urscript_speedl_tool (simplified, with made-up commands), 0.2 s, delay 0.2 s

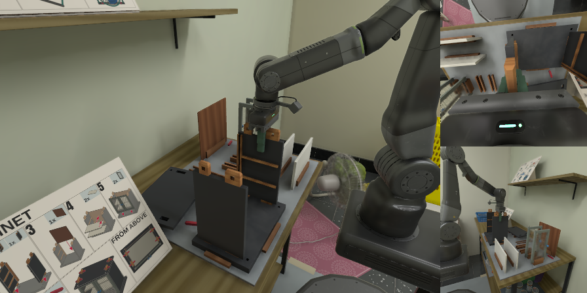R 122 379 695, 0 100 1, -52 1 -85, 12. Base. Camera 614, -1 48 88, 100 2 0

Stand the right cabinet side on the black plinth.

speedl(in_tool([0.003, -0.001, -0.005, 0.00, 0.00, 0.00]), a=5)
rq_move(255)
set_base([0.000, 0.000, 0.00])
